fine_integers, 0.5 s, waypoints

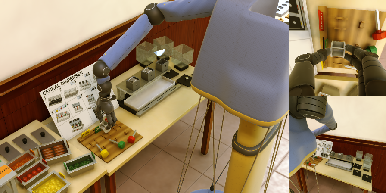R 636 263 101, 6 0 -100, -100 6 -6, 38, tips 0 -31 176, 15 30 178, -15 30 178. Base. Camera -559 1402 1522, 50 -62 -60, -78 -63 1
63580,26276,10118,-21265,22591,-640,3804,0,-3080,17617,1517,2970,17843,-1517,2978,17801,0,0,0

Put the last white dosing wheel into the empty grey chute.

64266,19520,20038,-21407,22543,-626,2310,0,-1653,17157,1517,1578,17517,-1517,1890,17509,1,-4,-3
